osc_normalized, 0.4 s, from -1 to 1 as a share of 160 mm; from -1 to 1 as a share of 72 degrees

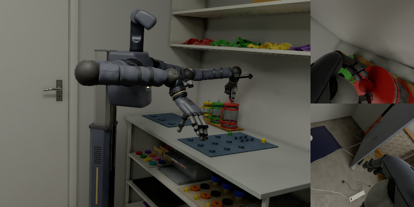R 400 -441 240, 0 0 -100, 87 -50 0, 96, tips 15 -12 123, 21 106 124, 4 106 125, -13 107 122, -28 104 102. L 568 640 211, 0 1 -100, 17 -99 -1, 30, tips 15 -25 124, 24 -69 125, 6 -69 125, -10 -40 66, -21 -39 59. Base. Camera 496 -1617 565, -20 96 -19, 98 21 5

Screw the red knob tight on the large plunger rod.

[0.000, 0.000, 0.000, 0.000, 0.000, 0.000, -1.00, 0.000, 0.000, 0.000, 0.000, 0.000, 0.000, 0.000, 0.000, 0.000, 0.000, 0.000, 0.000, 0.000, 0.000, 0.000, 0.000, 0.000, 0.000, 0.000, 0.000, 0.000, 0.61, 0.001, -0.026, 0.000, 0.000, 0.037, 0.000, -0.001, 0.029, 0.000, 0.000, 0.000, 0.000, 0.000, 0.000, 0.000, 0.000, 0.000, 0.000]
